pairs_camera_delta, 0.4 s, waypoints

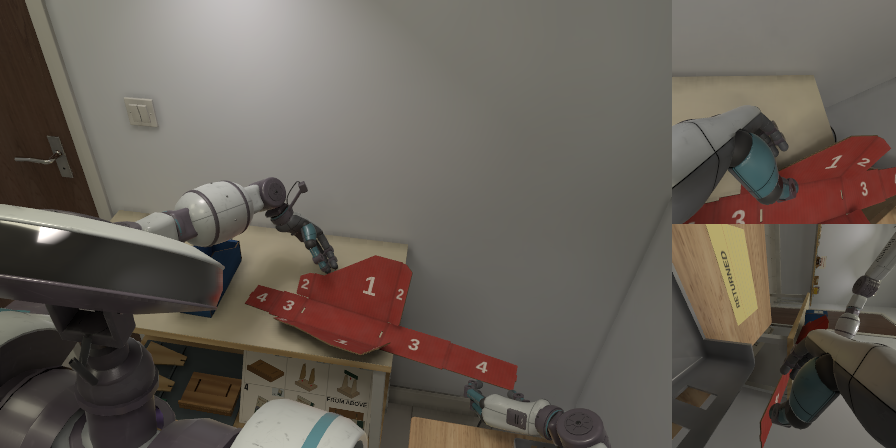R 358 382 1231, 10 -10 99, -99 -8 9, 55, tips 22 21 153, 29 95 155, 6 96 154. L -26 110 1487, 48 85 -20, -29 -6 -95, 51, tips 22 -22 153, 30 -93 155, 6 -93 155. Base. Camera 1913, 0 -78 -62

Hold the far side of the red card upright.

R: position x=+0 y=+0 z=+0 grip=+1 thumb thumb_x=+0 thumb_y=+0 thumb_z=+0 index index_x=+0 index_y=+0 index_z=+0 middle middle_x=+0 middle_y=+0 middle_z=+0 | L: position x=+5 y=+8 z=-2 grip=-5 thumb thumb_x=+0 thumb_y=-3 thumb_z=+0 index index_x=+0 index_y=+5 index_z=+0 middle middle_x=+0 middle_y=+3 middle_z=+0 | base forward=+0 left=+0 turn_left=+0.0
